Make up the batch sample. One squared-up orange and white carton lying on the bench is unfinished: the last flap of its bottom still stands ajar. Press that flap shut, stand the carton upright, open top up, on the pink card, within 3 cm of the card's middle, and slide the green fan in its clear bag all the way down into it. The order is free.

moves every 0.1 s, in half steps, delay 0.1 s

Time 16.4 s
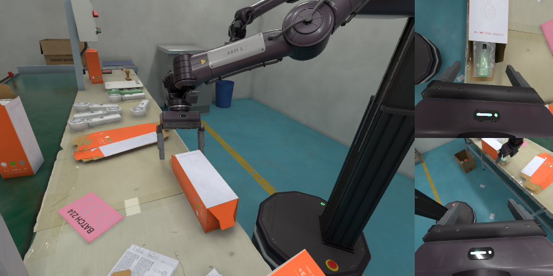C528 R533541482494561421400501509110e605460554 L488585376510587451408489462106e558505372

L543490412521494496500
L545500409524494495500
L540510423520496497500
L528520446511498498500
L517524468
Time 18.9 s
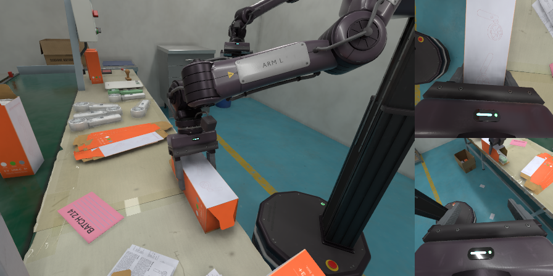C528 R533541481494561421400501509110e605460554 L499589351515594468410500457070e569507359

L503498502500500500493
L502498501500500500504
hold
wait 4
Le491494498
Le484488495
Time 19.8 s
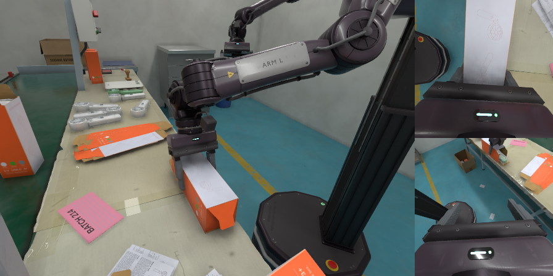C528 R533541481494561421400501509110e605460554 L499589351515594468410500457070e568507359

R503500500500500500460 Le482486494
R502502491499504502460 L504484501502500501500
R498506479499510502460 L503464502503498502500
R497510460499518502500 L495450506505492504500
R492516444499526504460 L486444512503484502500
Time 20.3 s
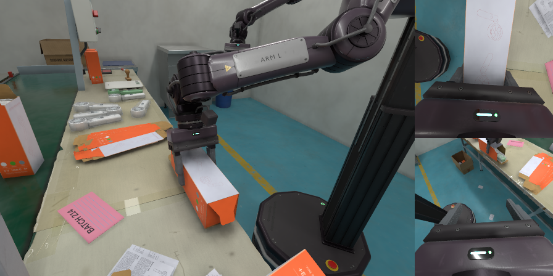C528 R533542478490561421401501514096e606461554 L499584352514594470410499456070e568506358

R489518437498530506460 L473452520502476501500
R488518436496530505460 L464464525502470501500
R488518436498530503460 L461470529500466503500e448472523
R489518434498530503460 L465474531500466503500e447466518
R489518434498530506460 L468474533500466503500e450464517
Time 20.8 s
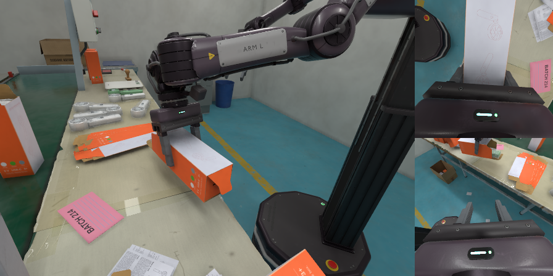C528 R529548460467559426408498540044e608472552 L490574358519595476425498434070e559504367

R491518436498530506463 L470476540500464503500e453462520
R491518438496530505500 L474478545499464502500
R491518438498530503500 L476480549499466502500
R491520438499530504500 L478480553499466502500
R491518438498530506500 L481480558499466502500
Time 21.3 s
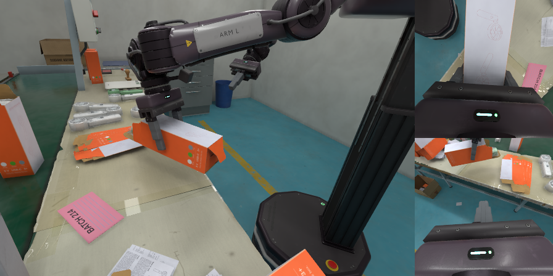C528 R525553442445556437423496564000e606484544 L481569369525595483451497413070e548496373

R491518438498530506500 L485482564499466502500
R491518438499532504500 L487482568499464502500
R492520437498532503500 L491482573499464502500
R494520438496530505500 L493484577499466502500
R493520440498530506500 L495484581499466502500
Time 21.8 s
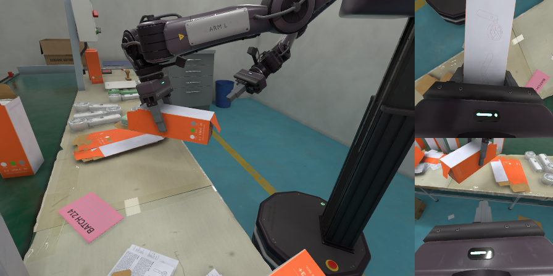C528 R522559425427552455445496584000e604499526 L477566388529595491483496401070e544492382

R491518438499530504500 L496482582499466502500
R495514446499526504500 L498484573499470502500
R497510460499520504500 L501488556500476500500
R500506477500512503500 L502492534500486500500
R502500491 L505494514
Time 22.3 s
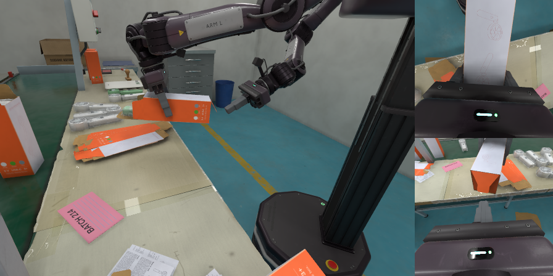C528 R519563411417549473466495594000e602507503 L475563406530595498511495401070e543491391

hold
L506496502
hold
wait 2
R503498502 L507496498
hold
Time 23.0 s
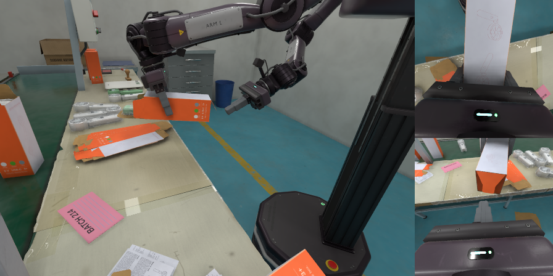C528 R519563411417549473467495594000e602508501 L475563407530595498511495401070e543491392

hold
hold
R478498496499498502500
R453498493
R447496491
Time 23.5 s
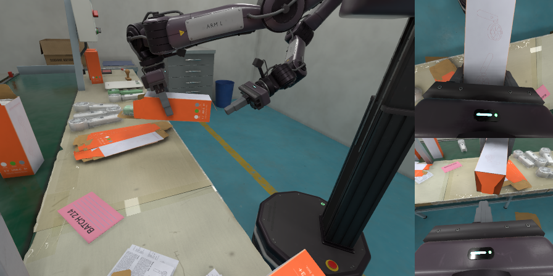C528 R517563410417548473466495594000e601507500 L475563407530595498511495401070e543491392

R456496492 L504496501500498500500
R462494497499500502500
R471494499 L506494502
R474494498
R478496499
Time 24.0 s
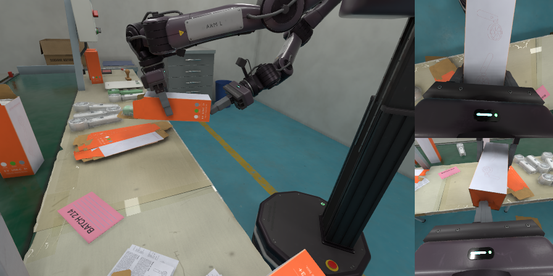C528 R504563408417548472466495594000e597505493 L475563406530595499512495401070e543491392

R487498500
R497498500
R512498504
R528498506
R550500507
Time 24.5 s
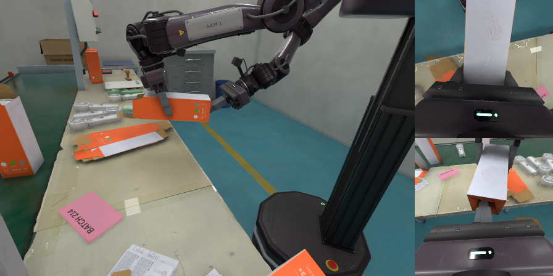C528 R503563408417548472466495594000e596505493 L475563406530595499512495401070e543491392

R564502508
R570504510
R567502510500500500500
R557502507
R539502504
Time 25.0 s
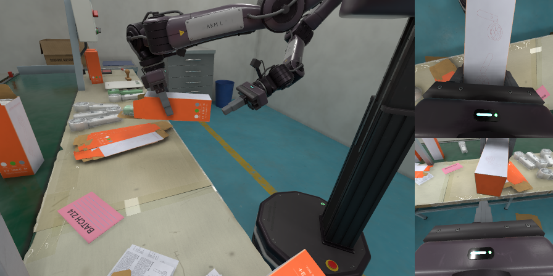C528 R518563410417548472466496594000e601507501 L475563407531595499512495401070e543491392

R520500503
hold
hold
hold
R532498504 L497496480498502509500
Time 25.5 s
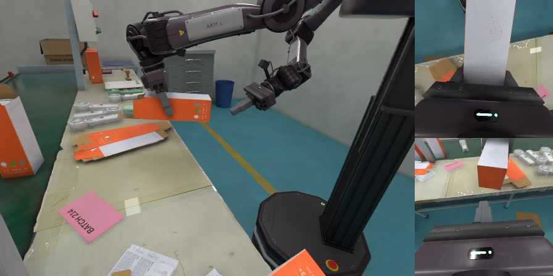C528 R523564411417548472466496594000e602508502 L475563406531595499512495401070e543491392

R561498508 L485498456497502518500
R572498511 L474498431498500526500
R566498509 L466498412498502533500
R541500505 L460500403495502536500
L458500402495502536500
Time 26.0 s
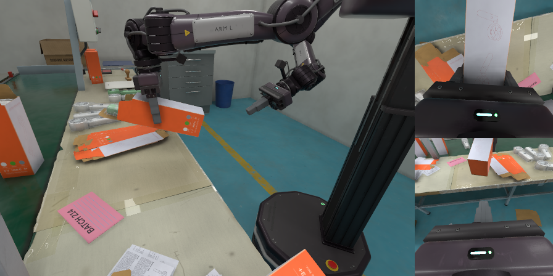C528 R538564413417548472466496594000e606509506 L468563389509600496512495401070e548497384

L459498405495502536500e517506433
L461498409495502536500
L462496414495502536500
L465492419495502536500
L469490425495500536500
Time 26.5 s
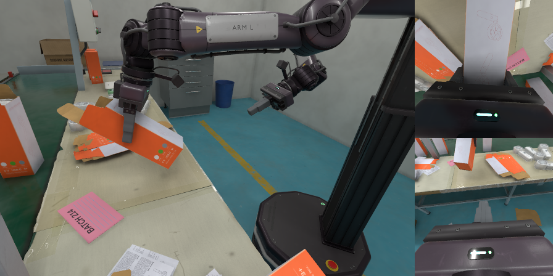C528 R538564413417548472466496594000e606509506 L455564364475596492512495401070e555501366

L470490430495500536500
L471490436495500536500
L473488443495498536500
L477488448495496536500
L479486454495496536500
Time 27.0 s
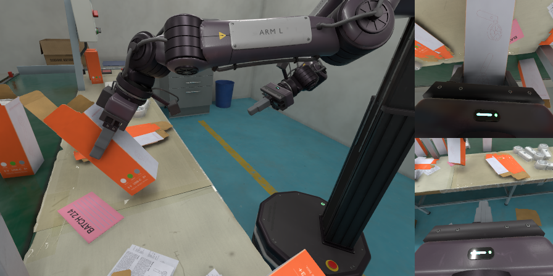C528 R538564413417548472466496594000e606509506 L446561345441580488514496401070e566502351

L481484461495498536500
L483482465495496536500
L485482466497496535500
L487482470495496534500
L490486473495496534500
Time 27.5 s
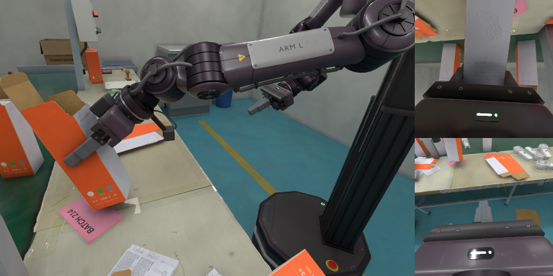C528 R538564413417548472466496594000e606509506 L440558335419556484517497402070e573504348

L491488478496496532500
L494494481497496525500
L496500485498498519500
L498508489498498513500
L499512494498498509500
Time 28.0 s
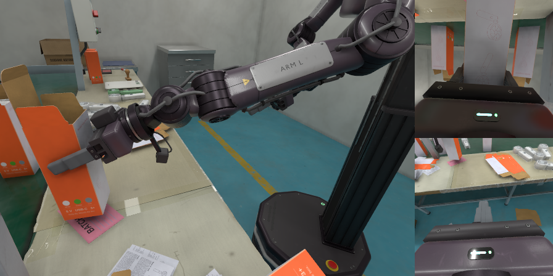C528 R538564413417548472466496594000e606509506 L438558330409537481520499402070e572506351

L500518500
L502522501
L504516501
L504510501
L504504501
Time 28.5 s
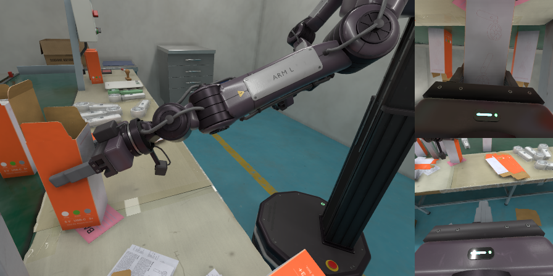C528 R538564413417548472466496594000e606509506 L437563329409536480521499402070e569506354

hold
hold
hold
L503502502498500499540
hold
hold
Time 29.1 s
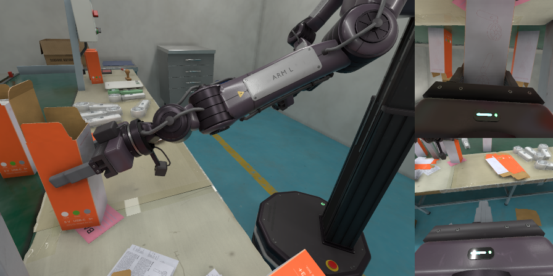C528 R538564413417548472466496594000e606509506 L437563329408535480521499402070e569505355

hold
hold
L506496502
hold
hold
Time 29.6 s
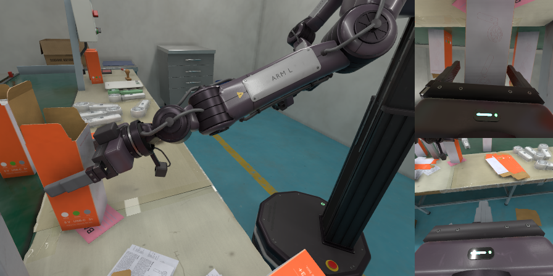C528 R538564413417548472466496594000e606509506 L437564329409536480521499402110e569505355

L512494504
L527490507
L550484510
L571476515
L581474518
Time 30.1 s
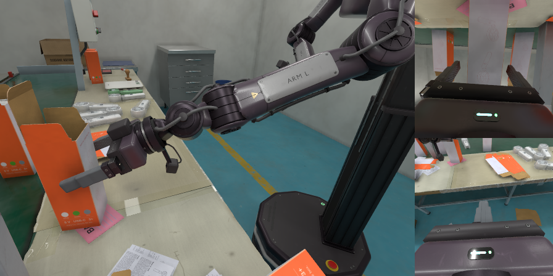C528 R538564413417548472466496594000e606509506 L445562331409536480521498402110e577508352

L583474519
L571478518
L555482513e552494481
L534488508
L515494504
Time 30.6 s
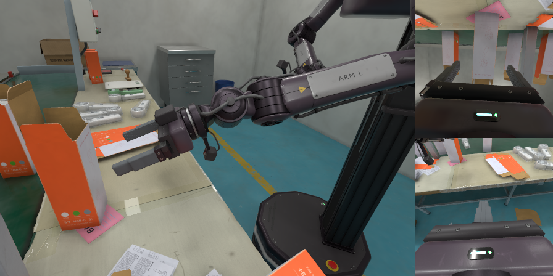C528 R538564413417548472466496594000e606509506 L464556335409536480521499402110e600509344

hold
hold
hold
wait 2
L500498503
hold
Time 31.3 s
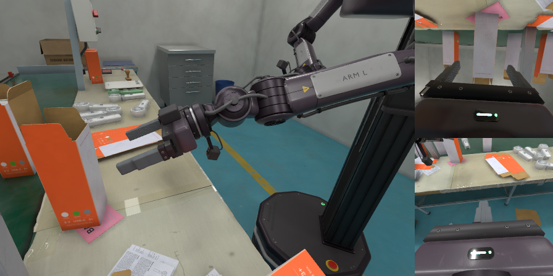C528 R538564413417548472466496594000e606509506 L464556335409536480521499402110e601509344

hold
hold
hold
hold
hold
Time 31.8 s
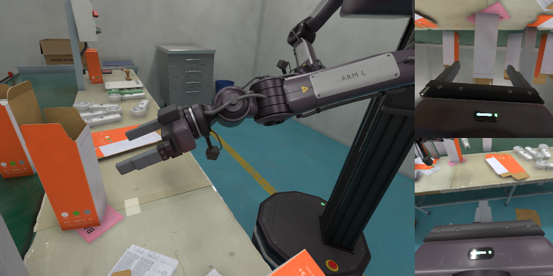C528 R538564413417548472466496594000e606509506 L464556335409536480521499402110e600509344

hold
hold
hold
hold
hold
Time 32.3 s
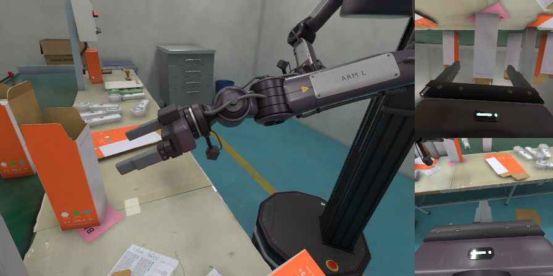C528 R538564413417548472466496594000e606509506 L464556335409536480521499402110e600509344

done
